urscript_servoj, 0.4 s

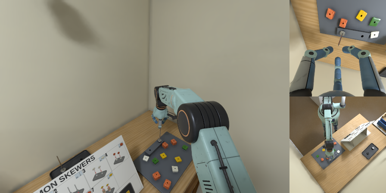R joints 2 46 59 -3 58 -103, 695 -43 190, 21 -6 -98, -20 97 -11, 29, tips 0 -22 147, 20 11 146, -19 11 147. Torso joints 317. Base. Camera 58 190 738, 86 -19 -47, -21 -98 0
servoj([0.0432, 0.8013, 1.0339, -0.0585, 1.0155, -1.8042])
rq_move(204)
set_thumb([0.000, -0.022, 0.147])
set_index([0.020, 0.011, 0.146])
set_middle([-0.019, 0.011, 0.147])
set_torso([0.317])
set_base([0.000, 0.000, 0.0000])

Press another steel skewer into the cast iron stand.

servoj([0.0510, 0.8048, 1.0459, -0.0699, 0.9996, -1.7899])
rq_move(202)
set_thumb([0.000, -0.023, 0.147])
set_middle([-0.019, 0.011, 0.146])
